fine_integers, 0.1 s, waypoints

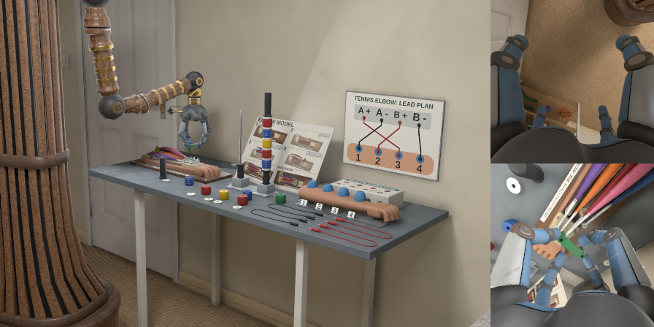R 486 -457 142, 1 0 -100, 91 -42 1, 67, tips 0 -44 178, 28 0 173, 0 43 179, -28 0 173. L 463 520 199, 9 -7 -99, -64 -77 -1, 195, tips 0 110 179, 110 0 179, 0 -110 179, -110 0 179. Base. Camera -1962 -1677 706, 90 36 -23, 37 -93 1
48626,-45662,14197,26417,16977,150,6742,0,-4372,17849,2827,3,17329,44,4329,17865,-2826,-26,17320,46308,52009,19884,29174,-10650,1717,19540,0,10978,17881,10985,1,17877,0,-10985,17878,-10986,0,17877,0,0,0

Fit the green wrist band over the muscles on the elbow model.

46575,-43751,11604,25747,18014,-19,5368,0,-3293,17472,2805,5,17335,26,2645,17318,-2847,-27,17328,46282,51993,19896,29186,-10656,1728,19540,0,10979,17881,10986,1,17877,-1,-10986,17877,-10987,1,17877,7,10,1
